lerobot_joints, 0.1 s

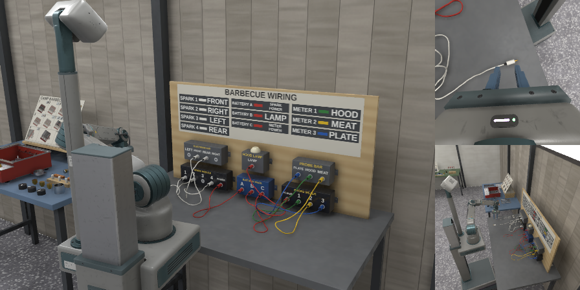R joints -83 71 -71 86 45 88 123, 426 321 107, -21 -42 -88, -90 43 2, 32. Torso joints 554. Camera -1039 -737 773, 88 40 -27, 41 -91 -2
{"j1.pos": -83.3, "j2.pos": 71.4, "j3.pos": -70.6, "j4.pos": 86.1, "j5.pos": 45.3, "j6.pos": 88.3, "j7.pos": 122.6, "grip.pos": 29, "t1.pos": 554.1}

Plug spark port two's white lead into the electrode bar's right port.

{"j1.pos": -88.8, "j2.pos": 70.0, "j3.pos": -70.6, "j4.pos": 91.0, "j5.pos": 41.0, "j6.pos": 78.4, "j7.pos": 106.8, "grip.pos": 29, "t1.pos": 553.3}
